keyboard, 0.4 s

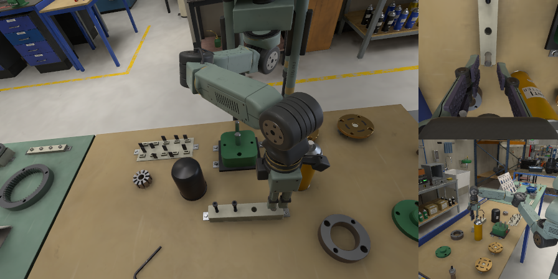R 86 487 230, 0 100 0, 2 0 100, 29. Base. Camera 600, -11 75 65, 99 15 0

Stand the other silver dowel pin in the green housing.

> f25
